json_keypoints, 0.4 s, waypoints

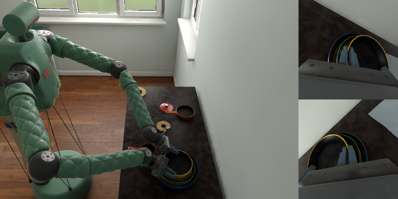R 902 -566 85, 78 -19 -60, -40 -88 -25, 6. L 940 -408 84, 78 -17 -60, -2 -97 25, 7. Camera 710 -1316 1267, 5 76 -65, 100 -5 2
{"right": {"points": [808.8, -543.2, 157.2, 907.3, -554.0, 88.4, 896.8, -577.0, 81.9]}, "left": {"points": [845.7, -387.7, 156.2, 939.3, -421.2, 87.6, 939.8, -395.5, 81.0]}}

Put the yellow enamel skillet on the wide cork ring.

{"right": {"points": [810.0, -543.7, 137.8, 907.5, -556.5, 68.3, 899.2, -574.5, 63.0]}, "left": {"points": [845.3, -386.6, 136.7, 939.0, -416.6, 67.3, 939.2, -397.1, 62.1]}}
